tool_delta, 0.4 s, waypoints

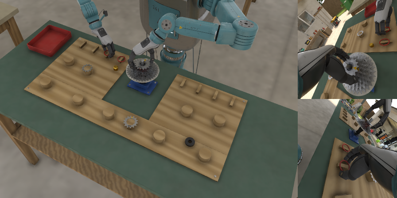R -194 939 1038, 0 100 -1, 61 -1 -80, 38, tips 15 20 124, 24 73 125, 6 73 125. L -15 824 842, 2 100 0, 95 -2 31, 66, tips 15 -5 124, 24 -86 126, 6 -87 126. Base. Camera 960, 1 79 62, 100 -2 0

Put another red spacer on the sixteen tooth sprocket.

R500500495500500500485t500503500i500500500m500498500 L500500501504500500498t501499500i500502500m500501500 B500500500
